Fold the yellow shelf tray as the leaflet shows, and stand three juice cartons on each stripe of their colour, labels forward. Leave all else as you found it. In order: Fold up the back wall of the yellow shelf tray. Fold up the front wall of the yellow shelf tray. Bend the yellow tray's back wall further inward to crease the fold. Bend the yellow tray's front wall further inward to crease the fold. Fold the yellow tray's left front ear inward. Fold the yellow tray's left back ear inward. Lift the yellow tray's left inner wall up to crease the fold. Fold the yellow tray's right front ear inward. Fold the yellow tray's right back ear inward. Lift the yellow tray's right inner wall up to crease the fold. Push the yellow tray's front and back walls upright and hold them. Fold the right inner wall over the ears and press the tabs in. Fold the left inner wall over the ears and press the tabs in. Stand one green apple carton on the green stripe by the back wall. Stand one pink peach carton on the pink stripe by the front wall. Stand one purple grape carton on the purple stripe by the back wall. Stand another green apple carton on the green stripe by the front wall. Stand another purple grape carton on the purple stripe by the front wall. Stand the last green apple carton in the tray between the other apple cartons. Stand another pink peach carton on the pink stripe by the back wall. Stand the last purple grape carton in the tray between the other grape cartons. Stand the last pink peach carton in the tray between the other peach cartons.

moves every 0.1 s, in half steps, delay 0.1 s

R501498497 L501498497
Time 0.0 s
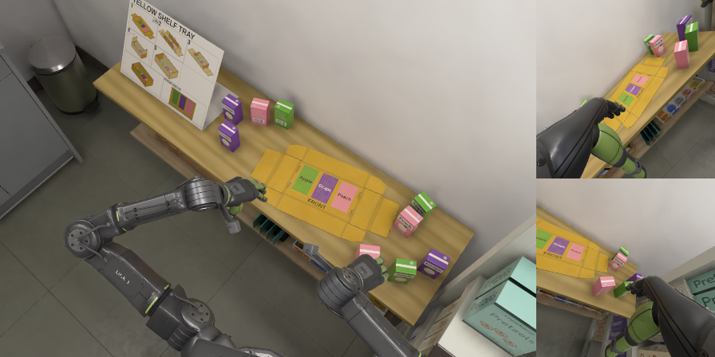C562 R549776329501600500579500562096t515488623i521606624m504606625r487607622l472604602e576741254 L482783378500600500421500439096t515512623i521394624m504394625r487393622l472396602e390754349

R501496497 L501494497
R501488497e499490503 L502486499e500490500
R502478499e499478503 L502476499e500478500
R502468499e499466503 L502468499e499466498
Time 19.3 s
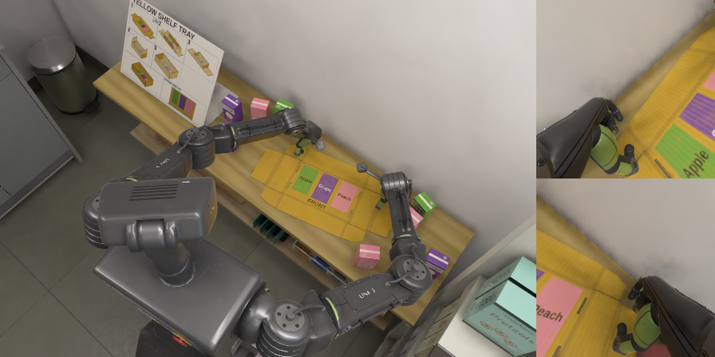C562 R586825406488598484557520579029t516517607i516577607m506544575r490541566l478539560e571751320 L529825451487598487430482430029t516483607i516423607m506456575r490460566l479461559e450754409

R496516497 L496516497
R496508500
R495506498
Ri500502502 Li500499501
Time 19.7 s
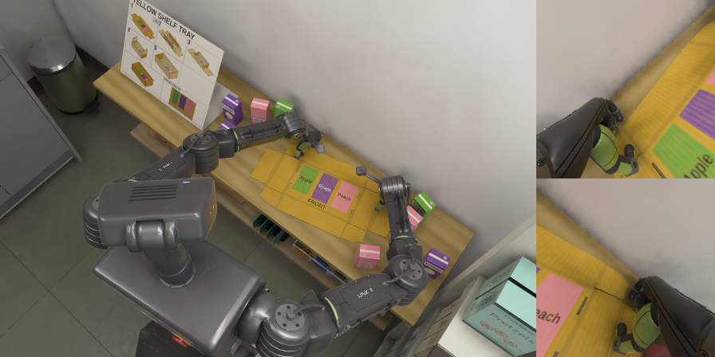C562 R587829406488598485557519580028t516517607i516576606m506544575r490541566l478539560e570753321 L529828451487598487431482430028t516483607i516423607m506456575r490460566l479461559e452756407

hold
R494504496 L496502495
R486502494i499503502 L490500489e489498510
R476500492e503494501 L483498484i499498502e471498519
R465500493 L469500486e458502523
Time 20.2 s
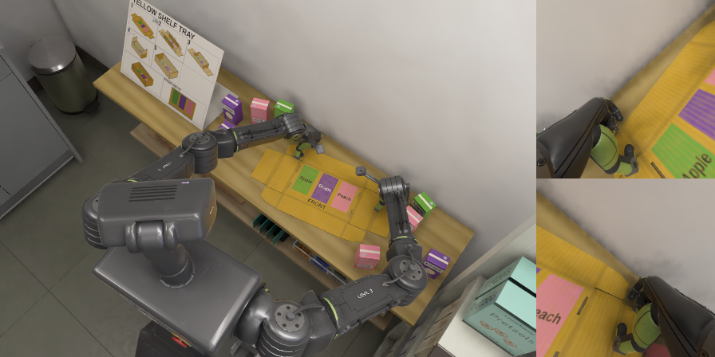C562 R586829406488598485558519579029t516517607i516577607m506544575r490541566l478539560e571753321 L529828450488598488431483430029t516483607i516423607m506456575r490460566l479461559e451756408

R456502492i500501502 L455500491
R450502493 L449502491498498501500i500500501
R448502494498498501500 L447502492
R451502495i500500501 L450502493
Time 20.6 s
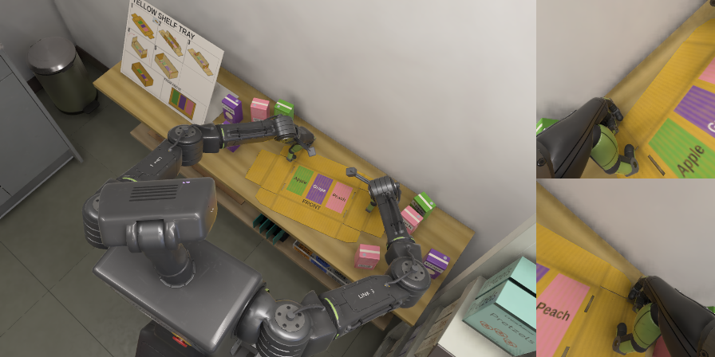C562 R578828405488598485558519580030t516517607i516578608m506544575r490541566l478539560e571752320 L522828448488599488431483430029t516483607i516422608m506456575r490460566l479461559e439756414

R451502495 L451502495
R451502495498498501500 L451502495498498501500
R451502495 L451502495
R460502495 L460502495
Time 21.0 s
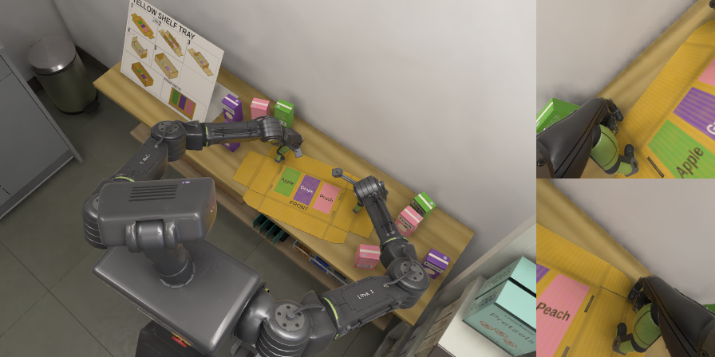C562 R568828405488598485557519580029t516517607i516578608m506544575r490541566l478539560e571753319 L512828448488599487431483429029t516483607i516422608m506456575r490460566l479461559e428757418

R468498498498498501500i500499500 L471496494
R480472510498494501500 L486472489501508502500
R484448526500488500500 L502448477504520500500i500500499
R468454553504476498500e486478545 L513456449510538497500e485478510
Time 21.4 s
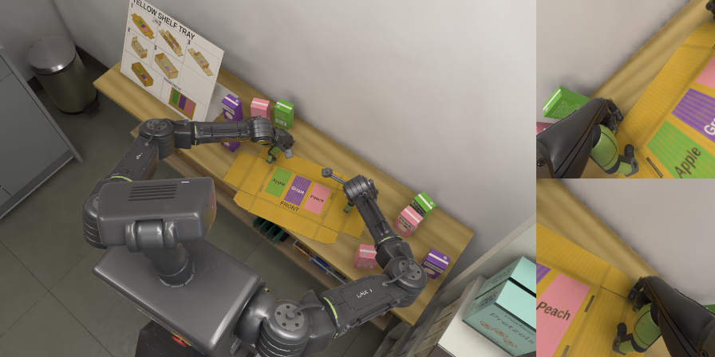C562 R562826405488598484555520581029t516517607i516577608m506544575r490541566l478539560e570753321 L506826446488598488430483431029t516483607i516422609m506456575r490460566l479461559e421756419

R448480576505464497500i500500499e465490566 L517480421512556497500e486488507
R438492588507458496500e452502575 L516496410513564496500e489498501
R438496588507460496500e445506569 L517498407515566495500
R448496572508468498500e449504560 L515498408515564495500
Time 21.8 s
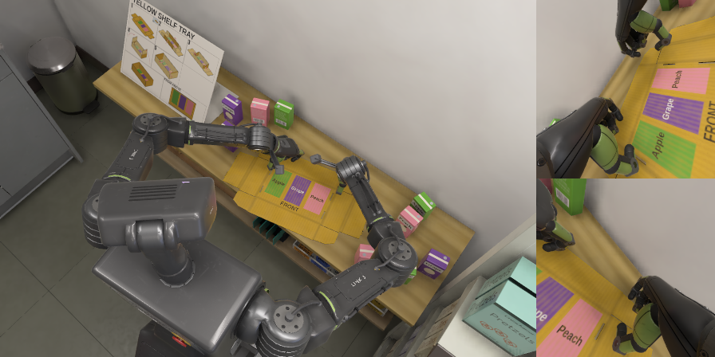C562 R553821421494599485534516593029t516517607i516577607m506544575r490541566l478539560e564751333 L510820432488599502408490461029t516483607i516422607m506456575r490460566l479461559e418753421

R461496552506474499500 L517498407513566496500
R479494526504486498500 L517496407513566496500
L516498410513562496500
R501498497 L514498424512552497500
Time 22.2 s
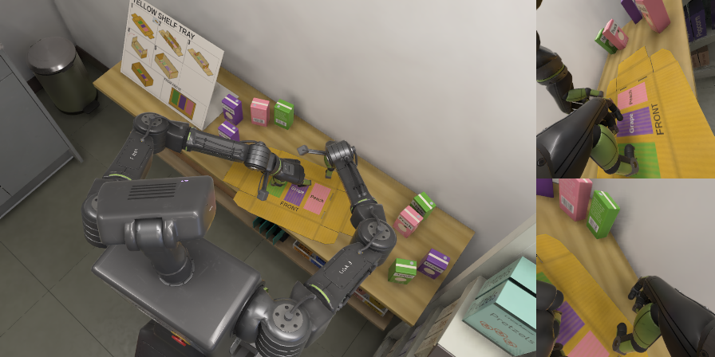C562 R544820433498599488515513598029t516517607i516577607m506544575r490541566l478539560e556751342 L514820413497598517400495509029t516483607i516422607m506456575r490460566l479461559e418753421

L510498444510540497500
L503498470505522497500
hold
hold
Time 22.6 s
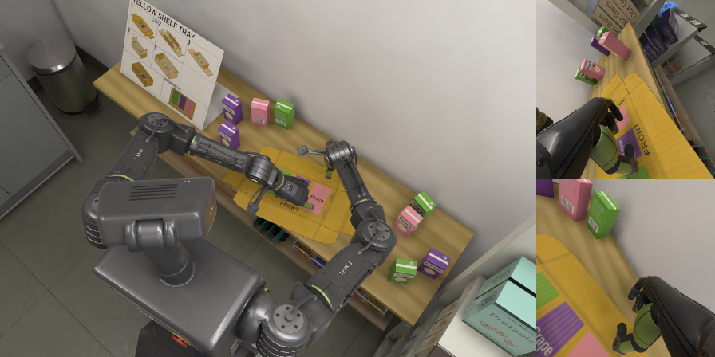C562 R545820433498599488516512598029t516517607i516577607m506544575r490541566l478539560e556751342 L516820401506597525408496538029t516483607i516422607m506456575r490460566l479461559e421752421

hold
hold
hold
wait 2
R500500496 L502500499
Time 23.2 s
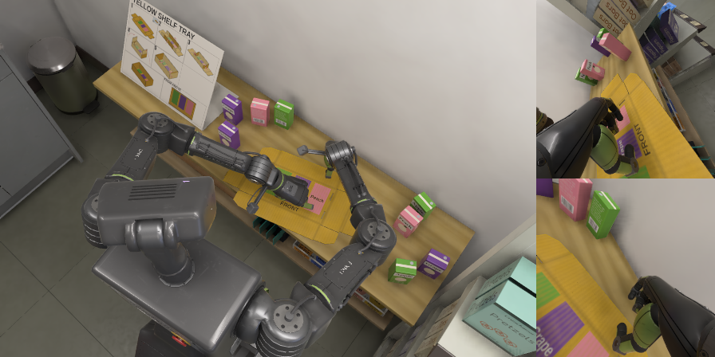C562 R545820433498599488516512598029t516517607i516577607m506544575r490541566l478539560e556751342 L516820401506597524408496538029t516483607i516422607m506456575r490460566l479461559e421752421

hold
hold
L500498496
R499496498
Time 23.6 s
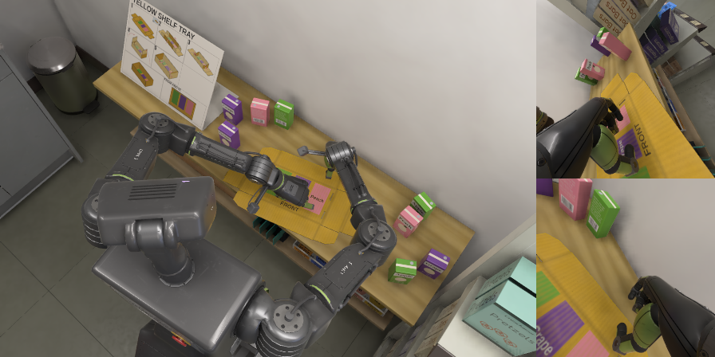C562 R545821433498599488516512598029t516517607i516577607m506544575r490541566l478539560e556751342 L516821401506597524408496538029t516483607i516422607m506456575r490460566l479461559e421752421

R499498498498500501500 L499500498
R500506500486500503500 L496516497
R498514501472498502500 L496534495
R494522501470498503500 L494542496
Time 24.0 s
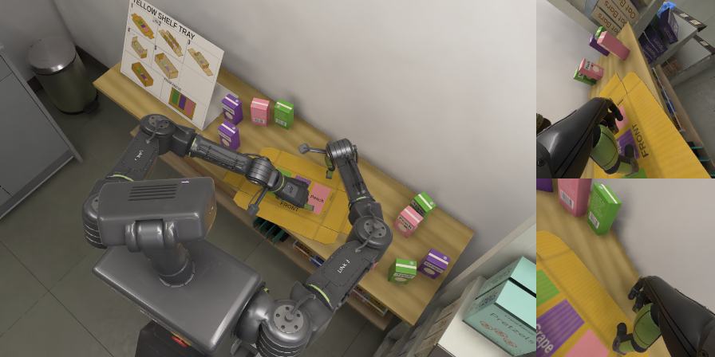C562 R545822433497598480515520597029t516517607i516577607m506544575r490541566l478539560e554751344 L516823401506597524408496538029t516483607i516422607m506456575r490460566l479461559e422753420

R495528498475500503500 L492538497500500500500
R496528495486500503500 L489530496e503510496
R498520496 L488528495
R502510495 L487526495
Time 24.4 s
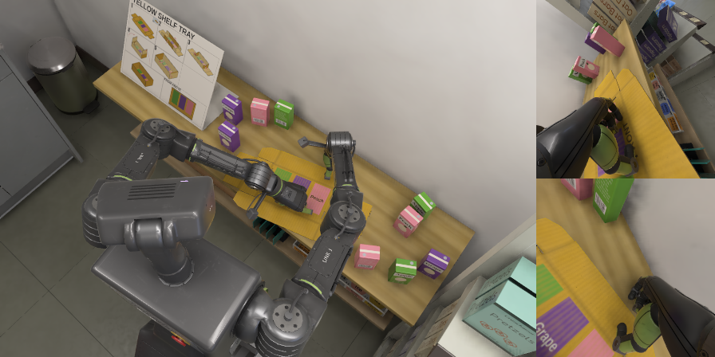C562 R544827433495594466514534593028t516517607i516576606m506544575r490541566l478539560e540752354 L516829401508597524407498538028t516483607i516423605m506456575r490460566l479461559e422757419

L489526496i500500503
R502510495i500501502
L490526498t501502500i499500504
Ri499503503 Lt502502501
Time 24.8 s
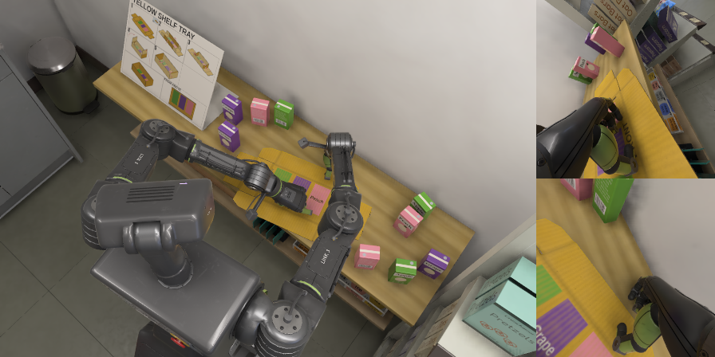C562 R544828433495594467514533593028t516517607i516575606m506544575r490541566l478539560e539752354 L516829400508597524407498538028t515483606i516423605m506456575r490460566l479461559e421757419

R500508491 L490528498i499500505
R498504487i499504503 L488532499
R496504482 L487536500i499499505
R492504479i499503502 Li499498505
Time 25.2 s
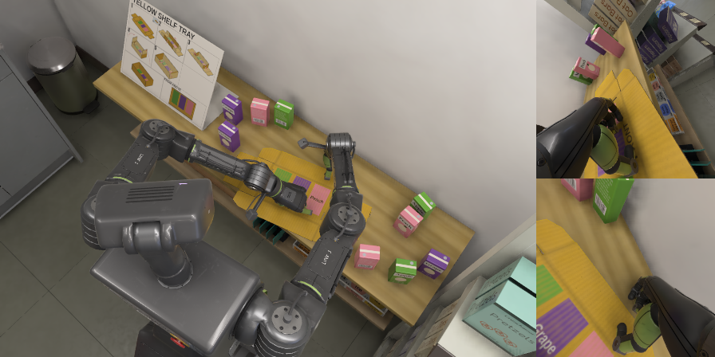C562 R544827433495594468514533593029t516517607i516578608m506544575r490541566l478539560e540752354 L516829400509597524408499538029t515484607i516424606m506456575r490460566l479461559e422757419

R493506477
R494508478i500501501 Lt503501500i499497505
R496508482
R497508486 Li499496506
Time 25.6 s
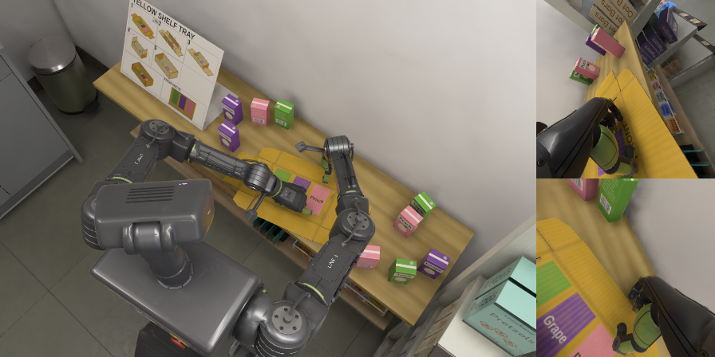C562 R542827429495594467514533593030t516517607i516579608m506544575r490541566l478539560e546753350 L516829400509597524408499538029t515484607i516424606m506456575r490460566l479461559e421757419

Ri500499501
hold
Li499495506
Ri500498500 Lt504500500
R499508489
R498508487i500497500 Li499494506
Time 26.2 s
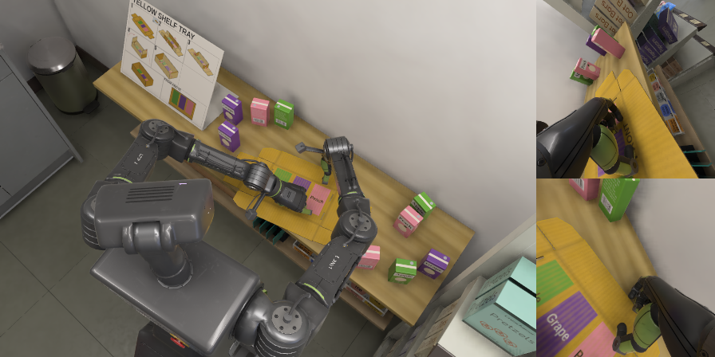C562 R542827429495594467514533593030t516517607i516579608m506544575r490541566l478539560e547753349 L516828400509597523408500539029t515484607i516424607m506456575r490460566l479461559e421757419

R498508487 L487538500
Ri501495500
Li499493507
R497508490i501494500 Lt504501500i498493507
Ri501493500
R497504490i501492500 L486538503
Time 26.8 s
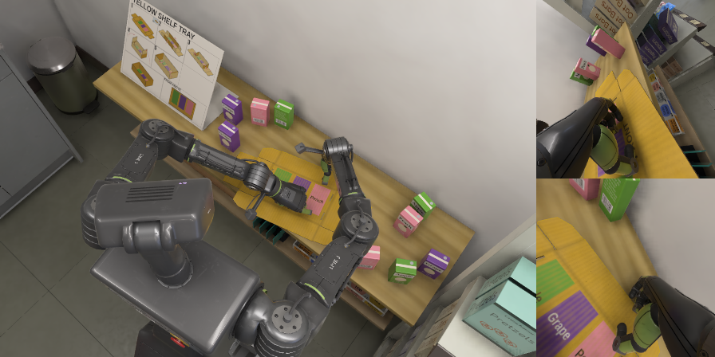C562 R542827428495594467514533593031t516517607i516581608m506544575r490541566l478539560e548753349 L516828400510597523408500539028t516483607i516424607m506456575r490460566l479461559e421757419

R497502490494498501500
R497498490490498503500i501491500 L485538505i498492506
R498496492487500502500i501490499 L486538507
R497490488489500501500i502488498 Li498492506
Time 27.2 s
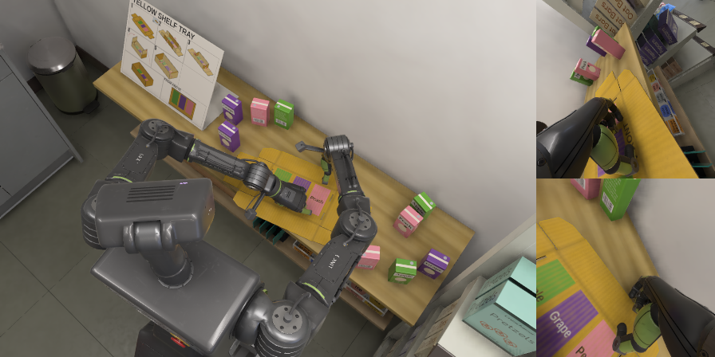C562 R542826428494593464514537592031t516517607i515582609m506544575r490541566l478539560e547753350 L516828400510597523408500539028t516483607i516424607m506456575r490460566l479461559e421757419

R495486485492500502500i502487497 L488538508i498491506
R493484481i502486497 L489538510
R490482480i503484496
R489478477496498502500i503482495e525484488
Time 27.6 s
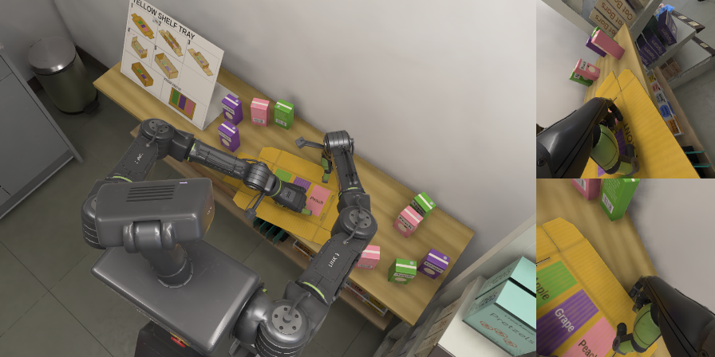C562 R541822427494592461514540591032t516517607i515584609m506544575r490541566l478539560e546751350 L516828400510597522408500540028t518483606i516423607m506456575r490460566l479461559e421757419

R486476476494498501500i503481495
R484478472492498502500i503481494 Lt499502500
R486484467492496502500i503482495 L487538511
R497494457495486503500i502486497 Lt498502500
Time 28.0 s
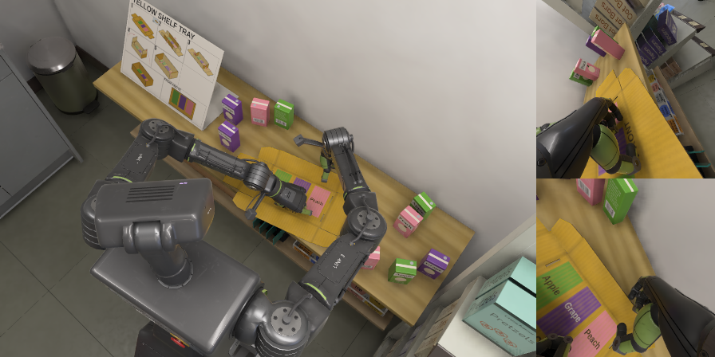C562 R540817424494591459515542590029t516517607i516577606m506544575r490541566l478539560e551747348 L516828399509597522408500539029t519483606i516422607m506456575r490460566l479461559e421756419

R519490457503476501500i499505503 L487538506
R523492455516474501500i498511504 Lt498503501i499493506
R520498455525476501500i498511503 L487538504t497503501
R517504454528476502500i499506501
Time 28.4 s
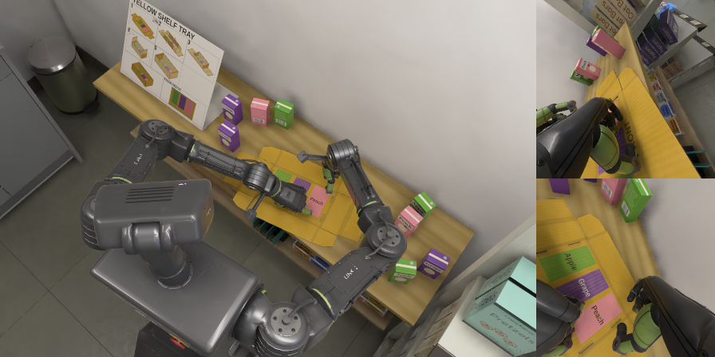C562 R542815413500593464499536593027t516517607i517573607m506544575r490541566l478539560e561747339 L516828400510597523408500538029t518483607i516422607m506456575r490460566l479461559e421757419

R513510458526480503500 L484538503t497503500i499493506
R505516464521486503500 Lt497503500
R498518472519492502500i500501500
R493514481510498502500 Li499494506
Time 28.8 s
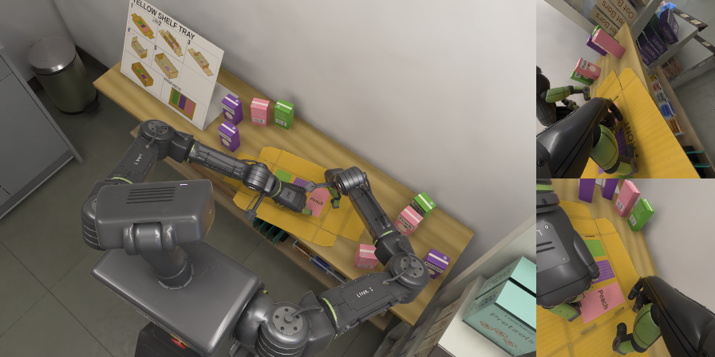C562 R544818405503598482486518597029t516517607i516577607m506544575r490541566l478539560e571750322 L516828400510597523408500538030t516484607i516422607m506456575r490460566l479461559e421757419

R494510487
R497506495501500502500
R499502498
hold
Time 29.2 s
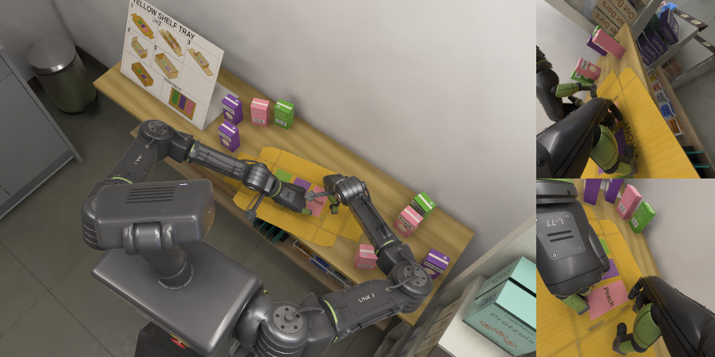C562 R543820402502599486485515598029t516517607i516577607m506544575r490541566l478539560e572752317 L516828400510597523408500538030t515484607i516422607m506456575r490460566l479461559e420757419

Lt500502500
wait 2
R501502502
R502502504
Lt501501500
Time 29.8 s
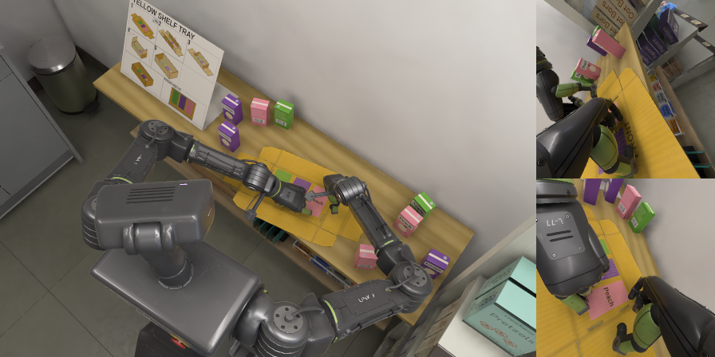C562 R543820403502599486485515598029t516517607i516577607m506544575r490541566l478539560e572752317 L516828400510597523408500538030t515484607i516422607m506456575r490460566l479461559e420757419

hold
Li499495506
hold
R499492512497504499500
R500476527493508499500 Lt501501500
R501470553489516501500
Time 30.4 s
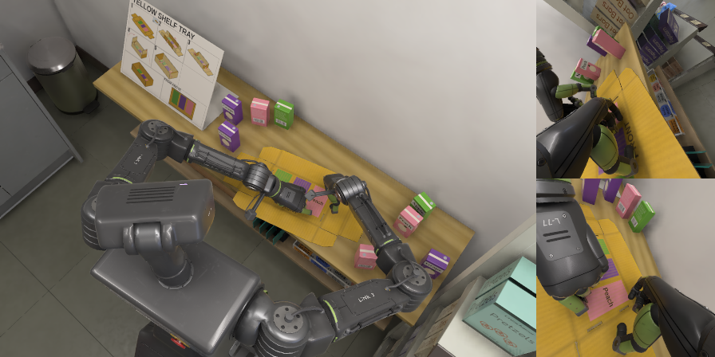C562 R544820404502599485486515598029t516517607i516577607m506544575r490541566l478539560e572752319 L516828400510597523408500538030t515484607i516422607m506456575r490460566l479461559e420757419

R504474581484526499500e456480588
R500482591479530499500e435482605
R500486591482530500500e425480601 Lt502500500
R501498575487526500500e422488587
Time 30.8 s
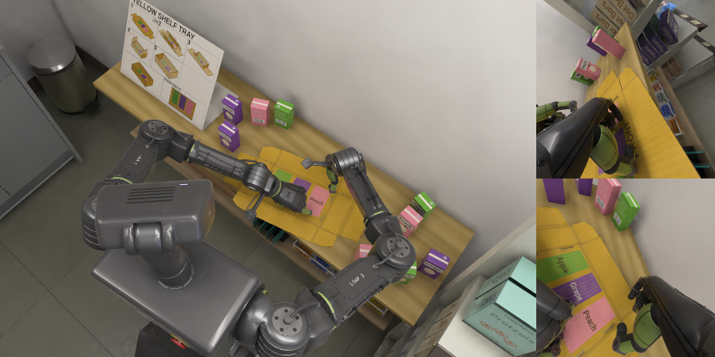C562 R544814419498596473503527596029t516517607i516577607m506544575r490541566l478539560e563748336 L516828400510597523408501538030t515484607i516422607m506456575r490460566l479461559e420757419

R501524548490516498500
R502552521495508498500
R503566505
R500556496
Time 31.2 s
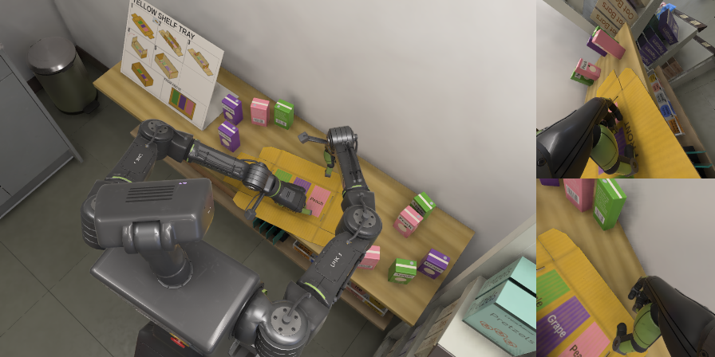C562 R543819430494594466516535592029t516517607i516577607m506544575r490541566l478539560e547749350 L516828400510597523408501539030t515483607i516422607m506456575r490460566l479461559e420757419

R490532476 Lt502501500i499496506
R484504463
R490480469
R492466484 L486538503i499497506
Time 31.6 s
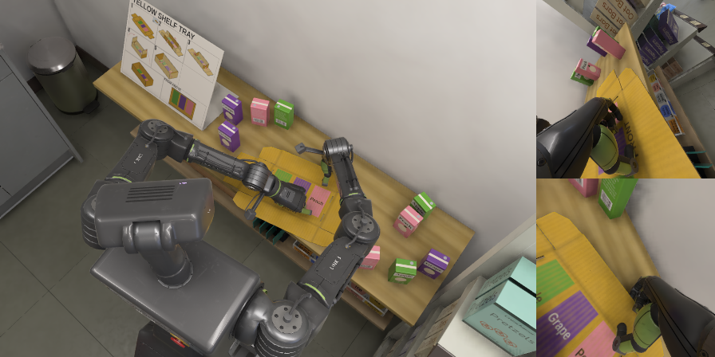C562 R542827426494594466516534592029t516517607i516577607m506544575r490541566l478539560e550753347 L516828400510597523408501539030t516484607i516422607m506456575r490460566l479461559e420757419

R492464484
R494466478500498500500i500497500
R504468467501488502500
R513474454503478501500i501495499e547482459 Lt503501500
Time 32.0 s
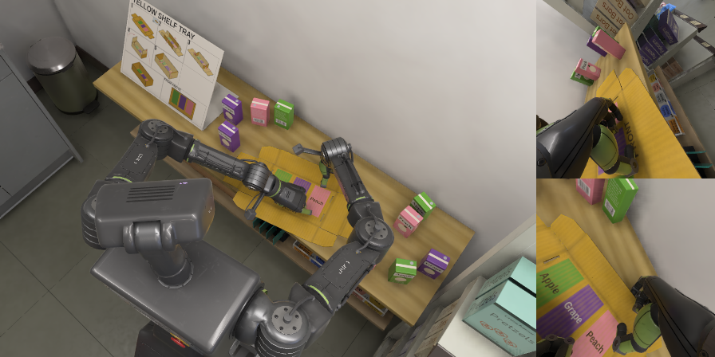C562 R540820422495594466516534593031t516517607i516581608m506544575r490541566l478539560e556750343 L516828400510597523408501539030t516484607i516422607m506456575r490460566l479461559e420757419

R519486444509474500500i501493498 Li499497507
R518494440516474501500i501492498 Lt503501500
R516504446519476502500i501491498
R510512453518480500500i501491498
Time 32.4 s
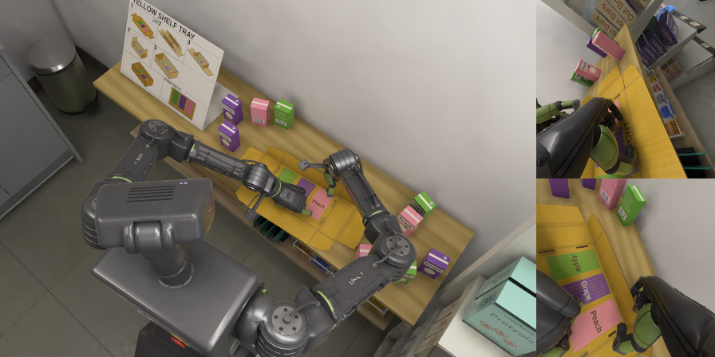C562 R543816412500596473499527596031t516517607i516582608m506544575r490541566l478539560e567748331 L516828399511597522408501539030t517484607i516422607m506456575r490460566l479461559e421757419

R501516462516486501500i501491498
R496518469512492503500
R493518477 Lt500501500
R492516484 Li499494506
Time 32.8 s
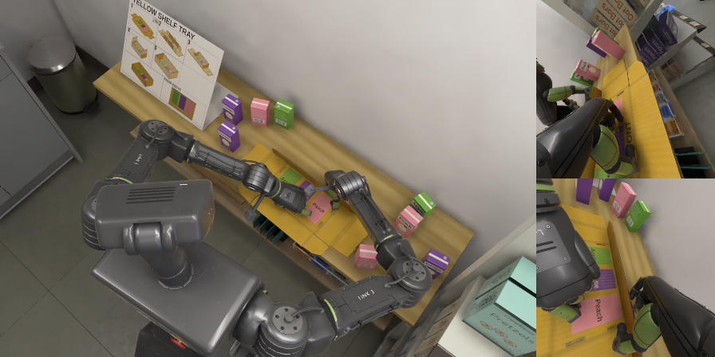C562 R544818404502599485489515598029t516517607i516577607m506544575r490541566l478539560e572750319 L516828399510597523408501539029t517484607i516424607m506456575r490460566l479461559e421757419

R496512491
Li499493506
Lt499500500
Ri500497500 Li499492506
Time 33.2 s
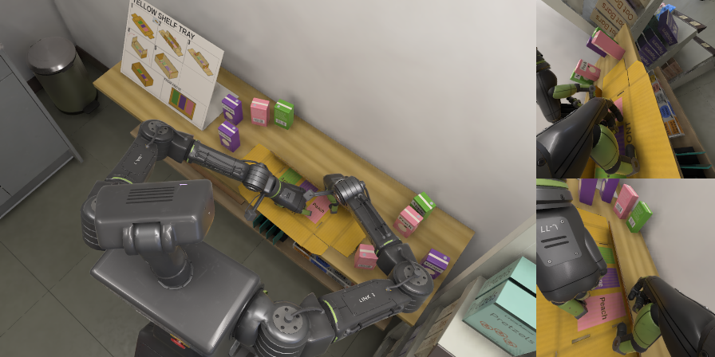C562 R543819403501599486488514598028t516517607i516575606m506544575r490541566l478539560e573751317 L516828399510597523408501539029t517484607i516424607m506456575r490460566l479461559e421757419

R501504497
R504492505i500498501 Li499492506
R507480514 Lt499501500
R502472523500504500500i500498500 Li499492506
